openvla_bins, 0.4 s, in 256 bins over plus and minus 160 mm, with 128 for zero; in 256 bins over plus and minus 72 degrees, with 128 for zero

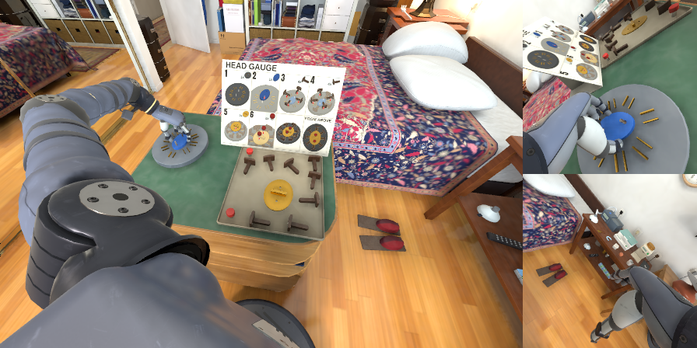R 476 40 304, 0 64 77, 97 -17 15, 96, tips 15 -12 123, 21 106 124, 4 106 125, -13 107 122, -28 104 102. L -315 -135 787, 0 64 77, -100 3 -3, 32, tips 15 -14 124, 15 -77 125, 6 -45 62, -10 -42 56, -22 -42 51. Base. Camera 554, 0 -64 -77

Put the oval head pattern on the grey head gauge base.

128 128 128 128 128 128 255 128 128 128 128 128 128 128 128 128 128 128 128 128 128 128 128 128 128 128 128 128 96 128 142 129 127 114 130 128 128 128 128 128 128 128 128 128 128 128 128
